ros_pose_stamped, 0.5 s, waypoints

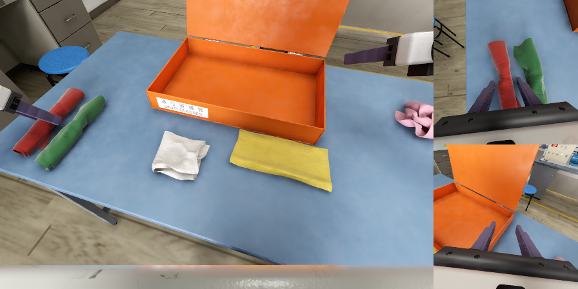R 589 -350 185, 78 14 -61, 16 -99 -2, 58. L 534 487 36, 38 -11 -92, -26 -96 1, 62. Base. Head 0 55. Camera 142 0 460, 57 0 -82, 0 -100 0
right_pose: {position: {x: 0.5887, y: -0.3496, z: 0.1847}, orientation: {x: -0.894, y: -0.070, z: -0.441, w: 0.044}}
right_gripper: {position: 0.0576}
left_pose: {position: {x: 0.5337, y: 0.4868, z: 0.0361}, orientation: {x: 0.970, y: -0.130, z: 0.202, w: 0.032}}
left_gripper: {position: 0.0617}
base: {forward: 0.0000, left: 0.0000, turn_left: 0.000}
head: {pan: -0.001, tilt: 0.959}

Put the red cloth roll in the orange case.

right_pose: {position: {x: 0.4997, y: -0.2584, z: 0.1547}, orientation: {x: -0.977, y: 0.034, z: -0.212, w: -0.002}}
right_gripper: {position: 0.0606}
left_pose: {position: {x: 0.5382, y: 0.4854, z: 0.0248}, orientation: {x: 0.970, y: -0.130, z: 0.202, w: 0.032}}
base: {forward: 0.0000, left: -0.0001, turn_left: 0.000}
